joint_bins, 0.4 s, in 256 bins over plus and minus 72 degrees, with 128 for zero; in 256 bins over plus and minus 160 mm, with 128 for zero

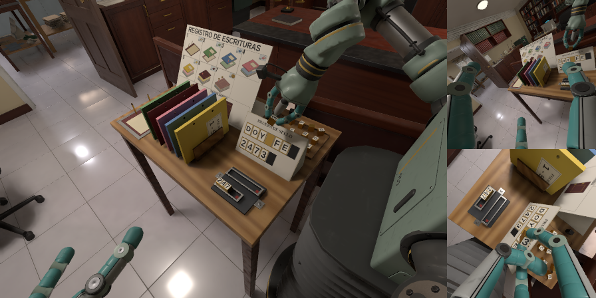R joints 115 33 -87 134 -119 101 -20, 399 -78 1033, 38 13 -92, 5 -99 -12, 27, tips 0 28 102, 16 9 148, -16 9 148. L joints 28 58 30 101 -89 99 -151, 434 389 1175, 54 -84 -7, -84 -54 -3, 142, tips 0 82 147, 71 -41 147, -71 -41 147. Torso joints 290. Camera 211 345 1411, 46 -51 -73, -80 -60 -8

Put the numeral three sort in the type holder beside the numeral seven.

108 100 133 97 125 139 198 22 128 128 128 128 128 128 128 128 128 128 128 128 128 128 128 128 255 128 128 128 128 128 128 128 128 128 128
